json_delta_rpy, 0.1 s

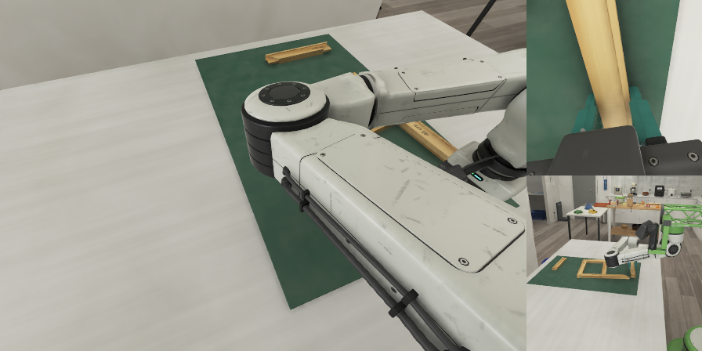R 578 -236 25, 0 0 -100, -99 -15 0, 36. Base. Camera 509 171 427, 52 -19 -83, -34 -94 0

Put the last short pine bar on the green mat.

{"arm": {"position": {"x": 1.7, "y": 0.3, "z": -2.5}, "grip": 0.00}}
